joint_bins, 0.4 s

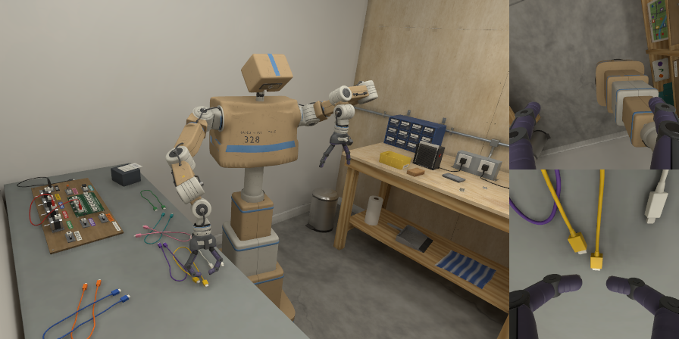R joints 64 34 -59 44 -61 -27 -13, 567 -406 36, 35 -2 -94, -10 99 -6, 25, tips 0 -21 130, 0 21 130. L joints 130 40 -104 124 -84 32 -98, 314 263 294, 0 0 -100, 0 -100 0, 126, tips 0 75 146, 0 -74 147. Torso joints 632. Base. Camera 1447 -637 814, -85 37 -38, 38 92 6

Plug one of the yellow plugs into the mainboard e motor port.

127 123 128 111 135 141 116 51 128 128 128 128 128 128 128 128 128 128 128 128 128 255 128 128 128 128 128 128 128 128 128 128
